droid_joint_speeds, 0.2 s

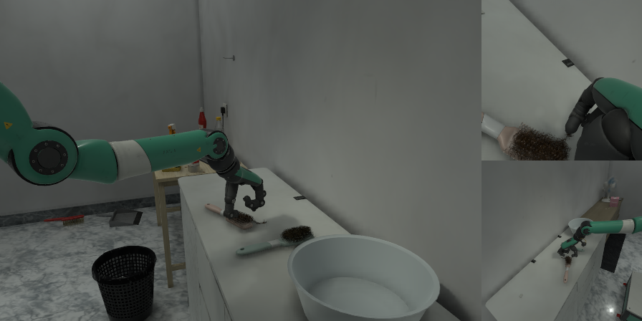R joints -25 30 58 -2 -51 4, 740 322 40, 0 0 -100, 93 37 0, 29, tips 24 24 133, 24 92 135, 9 55 93. Camera 466 -586 477, 27 92 -28, 96 -29 -3

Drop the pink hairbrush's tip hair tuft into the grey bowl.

[0.03, 0.21, -0.34, 0.11, -0.10, -0.18, 0.76, 0.000, 0.000, 0.000, 0.000, 0.000, 0.000, 0.000, 0.000, 0.000]
